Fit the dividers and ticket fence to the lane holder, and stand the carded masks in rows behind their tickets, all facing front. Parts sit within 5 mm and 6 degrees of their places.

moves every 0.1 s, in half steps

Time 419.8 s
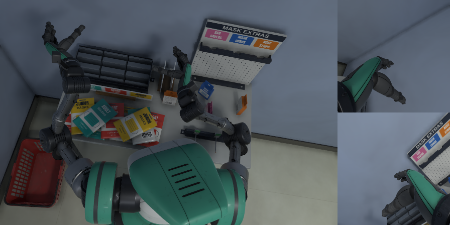C565 R523702390422512562562503578096t515488623i521606624m504606625r487607622l472604602e604756342 L438683401519496598594472481096t515512623i521394624m504394625r487393622l472396602e425756330

hold
B500503499
B501511498
B501521496
B502531494
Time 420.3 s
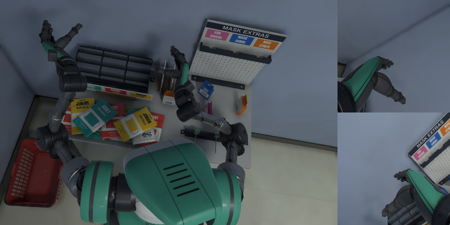C565 R518702391423512562563503577096t515488623i521606624m504606625r487607622l472604602e600756342 L434683402520496598594473480096t515512623i521394624m504394625r487393622l472396602e421756331

B503540492
B504548491
B504553490
B504557489
B504559488
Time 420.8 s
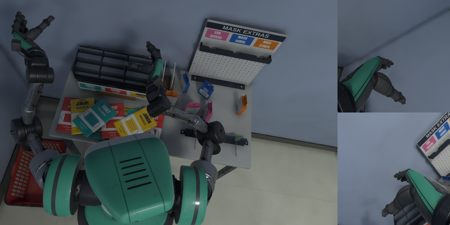C565 R495702394425512565566503575096t515488623i521606624m504606625r487607622l472604602e576756342 L411683409523496597593472477096t515512623i521394624m504394625r487393622l472396602e397756337

B504558488
B504555489
B503551490
L504498500 B503544491
B502536493
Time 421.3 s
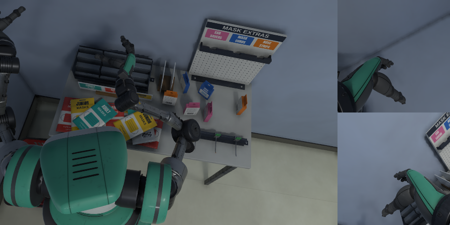C565 R472702398428512568569503572096t515488623i521606624m504606625r487607622l472604602e551756343 L388684416527495596592472473096t515512623i521394624m504394625r487393622l472396602e372756345

B502527495
B501516497
hold
hold
hold
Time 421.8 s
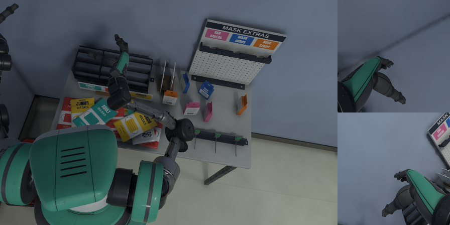C565 R468702399428512569569503572096t515488623i521606624m504606625r487607622l472604602e544756343 L385683417528496596592472472096t515512623i521394624m504394625r487393622l472396602e365756348

hold
hold
hold
hold
L504498498
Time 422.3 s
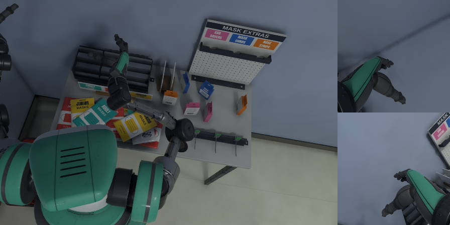C565 R468702399428512569569503572096t515488623i521606624m504606625r487607622l472604602e544756343 L385683417528496596592472472096t515512623i521394624m504394625r487393622l472396602e365756348

hold
hold
R499496498e484514499 L499496498e515504508
R498482496e427548493 L500482496e568514528
R500468496502500499500e376564478 L500466496502500499500e619510538
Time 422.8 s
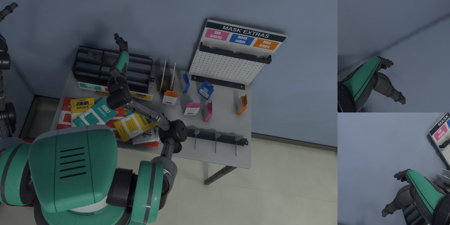C565 R468699398428512568569503572096t515488623i521606624m504606625r487607622l472604602e538761343 L385680417528495596592472472096t515512623i521394624m504394625r487393622l472396602e371757351

R502466499e358554461 L501462497e639498530
R503476501500502500500e357540450 L500474500e638492519
R502494504498502501500e369534451 L502494504498498501500e628496513
R501506506e416522467 L501506506e582500507
Le533500503
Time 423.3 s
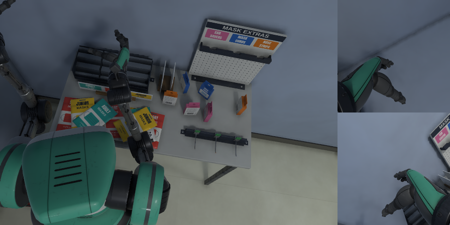C565 R468695399428512568569503573096t515488623i521606624m504606625r487607622l472604602e505771332 L385676417528496596592473472096t515512623i521394624m504394625r487393622l472396602e403756356

R499500503500502500500
hold
Rt500502501i500498501m500498500r500498500l500499501 L501500497500500500500t500498501i500502501m500502500r500502500l500501501
R507504501504496494500t500507501i500493501m500492500r500492500l500495503e528504501 L504510495498506505500t500493501i500507501m500508500r500508500l500505503e478512493
R516512505506490486500t500511501i500489501m500488500r500488500l500492504e563508504 L510524493497510515500t500489501i500511501m500512500r500512500l500508504e458524483
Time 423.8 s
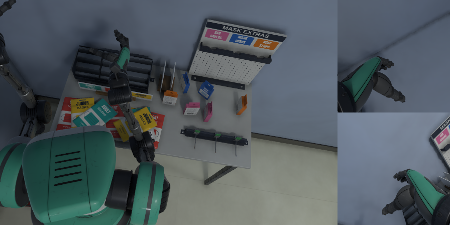C565 R469696399427514567568499573092t515493624i521600626m504601625r488601622l472601604e507771332 L385678416530497595592475470092t515507624i521400626m504399625r488399622l472399604e402757355

R523518510511486478500t500513500i500487500m500488500r500488500l500492504e595506501 L515538490494514523500t500487500i500513500m500512500r500512500l500508504e459536476
R529522512513484473500t500512500i500489500m500488500r500488500l501492504e614504493 L519546488492518529500t500488500i500511500m500512500r500512500l501508504
R531524513514482470500t500512500i500489500m500488500r500488500l501492503e603504485 L520548487491520531500t500488500i500511500m500512500r500512500l501508503
R533524512514480470500t500514500i500488500m500488500r500488500l500490502e580506477 L520548485492520533500t500486500i500512500m500512500r500512500l500509502
R531526513514480470500t500513500i500489500m500488500r500488500l500488501e569506473 L518550486492520533500t500487500i500511500m500512500r500512500l500512501
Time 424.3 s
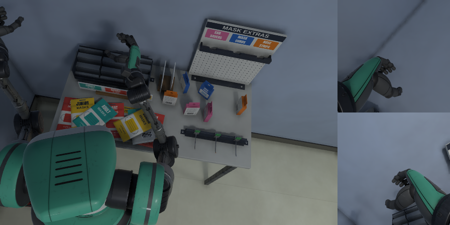C565 R476703403422526557552474582052t515514624i521580626m504581625r488581622l473586610e532773330 L391691413544514589590498456052t515486624i521420626m504419625r488419622l473414609e394768348

R529524512514482470500t500511500i500488500m500488500r500488500l500488500 L518550486491520531500t500489500i500512500m500512500r500512500l500512500
R529524512514482470500t500509500i500488500m500488500r500488500l500490500 L520550487491520531500t500491500i500512500m500512500r500512500l500510500
R531524513514482470500t500509500i500489500m500489500r500493500l500489500 L520548487491520531500t500491500i500511500m500511500r500510500l500511500
R531526513514482470500t500508500i500494500m500495500r500495500l500491500 L520548487491520531500t500492500i500506500m500505500r500505500l500510500
R530526514515482472500t500503500i500497500m500497500r500496500l500496500 L521550489491520531500t500497500i500503500m500503500r500503500l500504500
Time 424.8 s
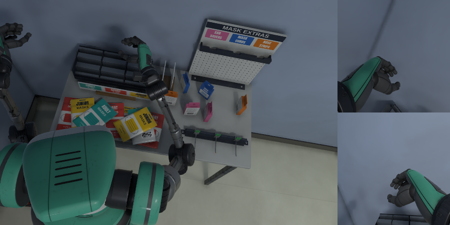C565 R484711406422541548527452583023t515528624i521565626m504566625r488567622l473568609e549772323 L397706409552535578577519439022t515472624i521435626m504434625r488434622l472432609e388776338

R528526515514482470500i500498500r500497500l500498500 L521550489491520531500i500502500l500502500
R530524514514482470500t501507498i500495499m500497499 L520550487491520531500t500493498i500505499m500503499
R529524512514482470500t500502500i500500499m500499500 L522548486491520531500t500498500i500500499m500501500
R529524512512482471500i500502500 L523548488491520531500i500498500
R527526513512482471500 L523550488491520531500
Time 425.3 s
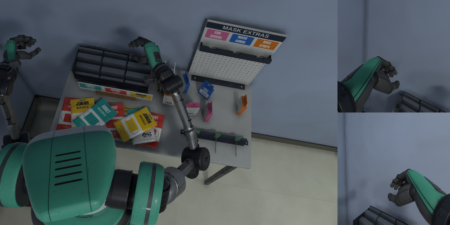C565 R492719409428556541497438578019t515530624i521564625m504564625r488565622l472567610e562765318 L403720405552557564557533425019t515470624i521436625m504436625r488435622l472433610e382781329

R527526513514482470500 L523550488491520531500t500501500
R527526513514482470500 L523550488491520531500
R527526513514482470500 L523550488491520531500
R529524512513482469500 L523550488491520531500
R527524513513482469500 L523550488491520531500
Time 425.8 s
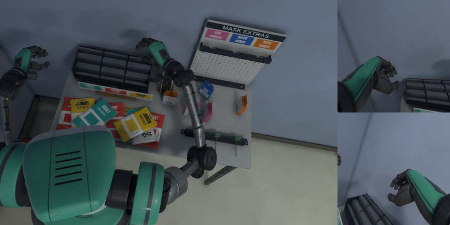C565 R500726413439569538466434567020t515530624i521564625m504564625r488565622l472567610e567760317 L409735401543576550530540413020t515471624i521436625m504436625r488435622l472433610e376783321

R527526513514480470500 L525550487491520531500
R526528511514480470500 L525550487491520531500
R526528511514482470500 L525548487491520531500
R526526511513482469500 L525550487491520531500
R526526511513482469500 L525550487491520531500
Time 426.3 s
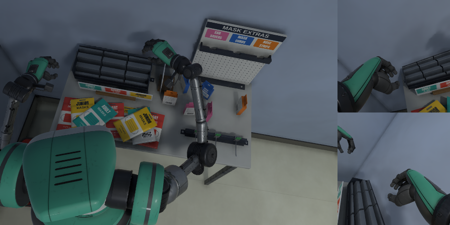C565 R507734416453579538438439549020t515530624i521564625m504564625r488565622l472567610e566756320 L416750397526590536501537407020t515471624i521436625m504436625r488435622l472433610e370781316

R526526511514482470500 L526550489491520531500
R526528511514482470500 L526550489491520531500
R526526511514482470500 L525550487493520530500
R526528511513482469500 L521544489493516526500
R526526511513482469500 L518534491495512521500
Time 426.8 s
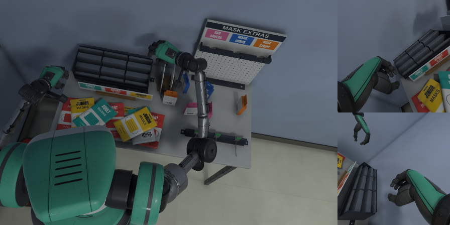C565 R515742420469585542416455529020t515530624i521564625m504564625r488565622l472567610e565753324 L421763394506596527476527407020t515471624i521436625m504436625r488435622l472433610e365778316

R526526511514482470500 L511518495497508513500
R525528510514482470500
R525528510513482469500
R525528510513482469500
R526528511514482470500
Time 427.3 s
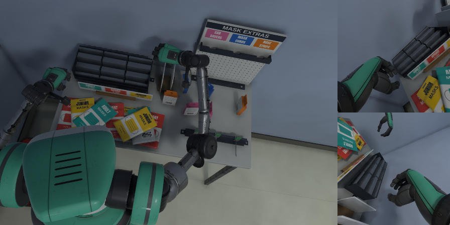C565 R523750423485585550403478509020t515530624i521564625m504564625r488565622l472567610e564749327 L422764394503596526473526407020t515471624i521436625m504436625r488435622l472433610e364777316

R526530511514482470500
R525542510512482471500 L500500500
R524556508513484473500
R516566505509490482500
R508562503504496491500
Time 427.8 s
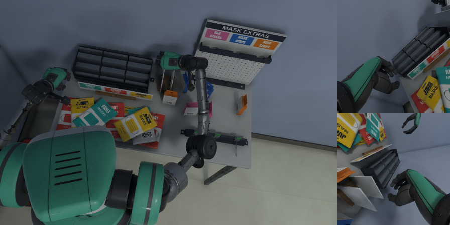C565 R529763426496582557400499494020t515530624i521564625m504564625r488565622l472567610e564751326 L422765394503596526473526407020t515471624i521436625m504436625r488435622l472433610e364778316

R503540501
R500514500499500498500
R500500500
hold
R499502498t500501500i500498500m500499500r500499500l500498500
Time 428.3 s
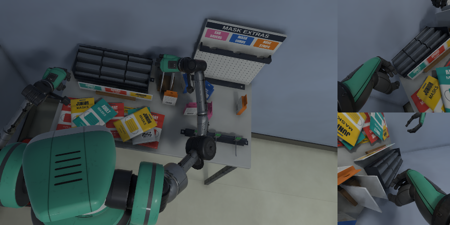C565 R529767426496582557400500494020t515530624i521564625m504564625r488565622l472567610e564752325 L422764394503596526473526407020t515471624i521436625m504436625r488435622l472433610e364778316

R498516496t500504499
R496534493t500502500m500498500r500498500l500498500
R495546494t500504500i500495500m500495500r500495500l500494500
R498550496i500495500m500495500r500495500
R499546498t500504500i500495500m500494500r500495500l500494500
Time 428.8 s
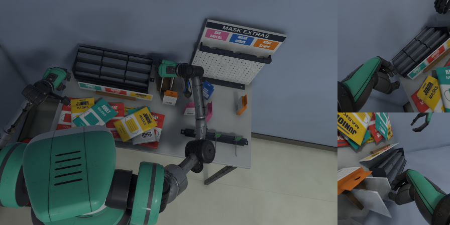C565 R528778425496582557400500494009t515534624i521559625m504559626r488559622l472561610e564756323 L422765394503596526473526407020t515471624i521436625m504436625r488435622l472433610e364778316

R499540498t500504500i500495500m500494500r500495500l500494500
R500524500t500504500i500495500m500494500r500495500l500494500
R499512498t500504500i500494500m500495500r500494500l500495500
Rt500501499i500498499m500499499r500494500l500495500
R500502500t501509497i500495498m500499499r500495500
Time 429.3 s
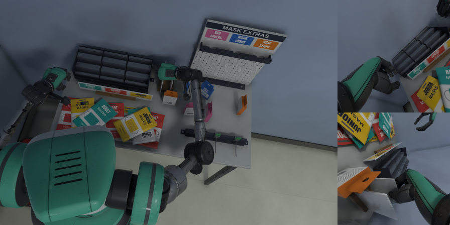C565 R528782425496582557400500494002t515537624i521554626m504552625r487551622l472552610e564759322 L422764394503596526473526407020t515471624i521436625m504436625r488435622l472433610e364778316

Rt502516494i499492496m500497498
Rt502518493i499491496m500496498r500497498
Rr501496498
R500498500i499490496m501495498l500499500
R500494500i499489496
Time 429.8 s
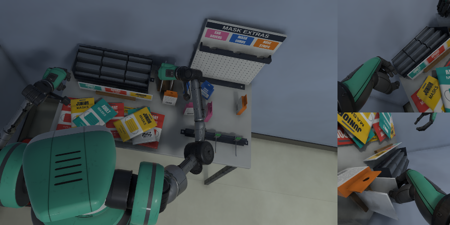C565 R528782425496582557400500494000t516539624i520554625m504552625r488550622l472550610e564759322 L422765394503596526473526407020t515471624i521436625m504436625r488435622l472433610e364778316

R500478500
R499456498
R499432498
R498416501
R495402503e503458523
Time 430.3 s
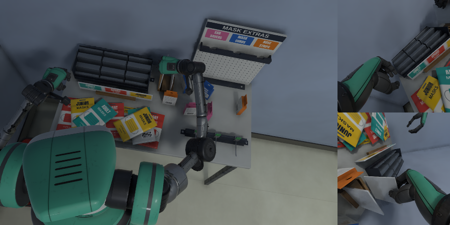C565 R528766425496582557400500494000t516539624i520554626m505551625r488548621l472550610e564754324 L422764394503596526473526407020t515471624i521436625m504436625r488435622l472433610e364778316

R486400503e499454528
R454426506
R417460513
R395484518
R390494518501498502500
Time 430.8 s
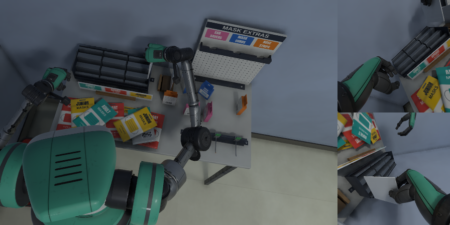C565 R509753428497582557400500494000t516539624i520554626m505551625r488548621l472550610e558747333 L422765394503597526473526407020t515471624i521436625m504436625r488435622l472433610e364777316

R390498518
R392498517
R392498517
R392498517
R390500518
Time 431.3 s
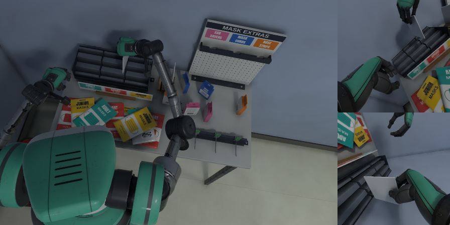C565 R480753433496582557400500493000t516539624i520554626m505551625r488548621l472550610e543746342 L422764394503596526473526407020t515471624i521436625m504436625r488435622l472433610e364777316

R389498517
R391498516
R396500516e430472522
R414508513e441478517
R437514510
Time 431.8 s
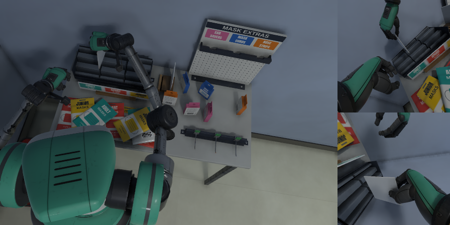C565 R454754437496582557400500493000t516539624i520554626m505551625r488548621l472550610e524740348 L422765394503596526473526407020t515471624i521436625m504436625r488435622l472433610e364777316

R469514505
R492504502
hold
Rt500516494i500488495m500497498r500499499
hold
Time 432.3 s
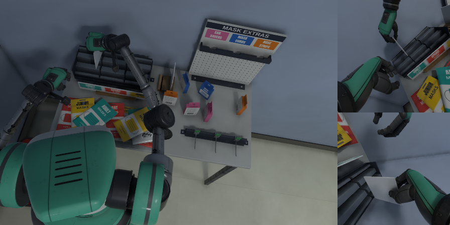C565 R451755437496582557400499493000t516539624i521554626m505552625r488549621l472550610e521740349 L422764394503596526473526407020t515471624i521436625m504436625r488435622l472433610e364777316

R501502502497498499500
R500502504495496498500
R501502506495496498500
R501502506495496498500
R500504504495494498500
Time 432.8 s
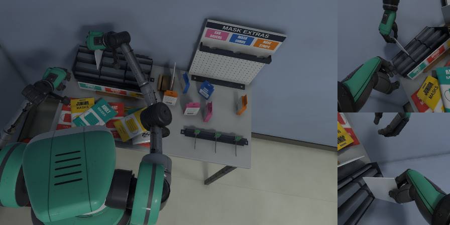C565 R451756439495584553401500490000t516539624i522554625m505552625r488549621l472550610e518737349 L422765394503596526473526407020t515471624i521436625m504436625r488435622l472433610e364777316

R503504505495494498500
R502506504495496498500e490480503
R501512502
R503518501
R502522499e508504503
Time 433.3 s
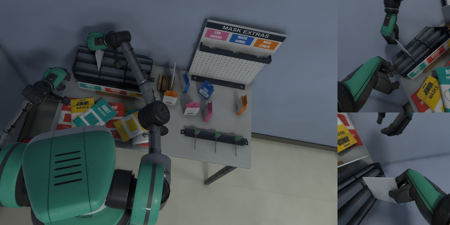C565 R452760439494586551401501487000t516539624i522554625m505552625r488549621l472550610e516735350 L422765394503596526473526407020t515471624i521436625m504436625r488435622l472433610e364777316

R500522500e510500502
R500520500e506502499
R499512498e503504501
hold
hold
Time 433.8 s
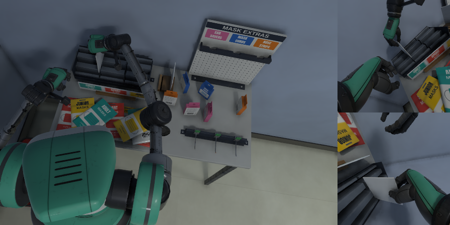C565 R451764439494586551401501487000t516539624i522554626m505552625r488549621l472550610e517736350 L422765394503596526473526407020t515471624i521436625m504436625r488435622l472433610e364778316

hold
R501520497506502499500
R498542492513504498500
R498558492511504499500
R499560494507502501500
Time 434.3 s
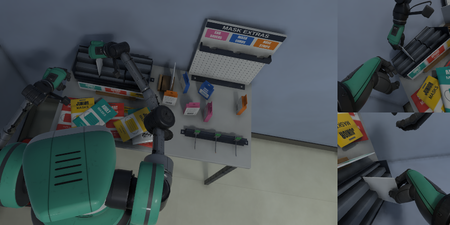C565 R451773438496583556401503490000t516539624i522554626m505552625r488549621l472550610e522742348 L422764394503596526473526407020t515471624i521436625m504436625r488435622l472433610e364777316

R499552498500502500500m500498499
R499538503494500501500
R499528503494500501500
R500524500496500500500
hold
